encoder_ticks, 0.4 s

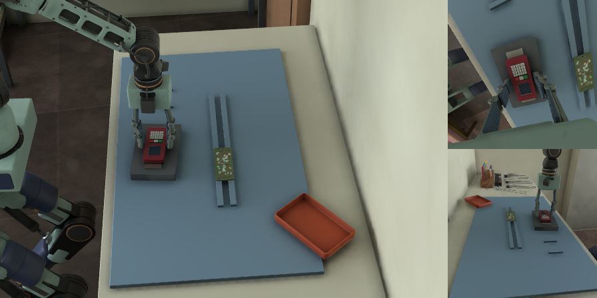R joints 33 15 31 114 -9 54 -84, 441 -40 66, 0 1 -100, 100 -7 -1, 58. Torso joints 259. Camera 611 -1369 1319, 0 72 -70, 100 -2 -2
2423,2215,2400,3342,1947,2665,1095,58,259

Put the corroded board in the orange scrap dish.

2425,2208,2401,3337,1951,2675,1092,58,259
